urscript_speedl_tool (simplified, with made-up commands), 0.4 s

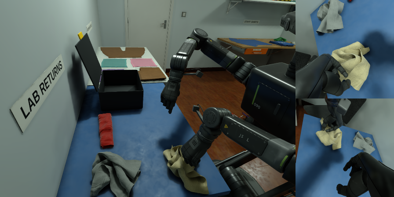R 144 440 617, 7 99 15, -40 17 -90, 24, tips 15 20 124, 15 74 125, 6 44 74, -10 40 66, -21 39 60. L 213 529 394, 33 94 11, 89 -34 30, 0, tips 16 -36 123, 16 -57 124, 6 -44 72, -10 -40 65, -21 -39 58. Base. Camera 577, 3 53 84, 100 -5 0

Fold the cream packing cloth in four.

right: speedl(in_tool([0.000, 0.000, 0.000, 0.00, 0.00, 0.00]), a=5)
right: rq_move(191)
right: set_thumb([0.000, 0.000, 0.000])
right: set_index([0.000, 0.000, 0.000])
right: set_middle([0.000, 0.000, 0.000])
right: set_ring([0.000, 0.000, 0.000])
right: set_little([0.000, 0.000, 0.000])
left: speedl(in_tool([-0.001, -0.002, 0.009, 0.00, 0.00, 0.00]), a=5)
left: rq_move(241)
left: set_thumb([-0.002, 0.012, 0.003])
left: set_index([-0.002, -0.011, 0.003])
left: set_middle([0.000, 0.000, 0.006])
left: set_ring([0.000, 0.000, 0.002])
left: set_little([0.000, 0.000, 0.003])
set_base([0.000, 0.000, 0.000])
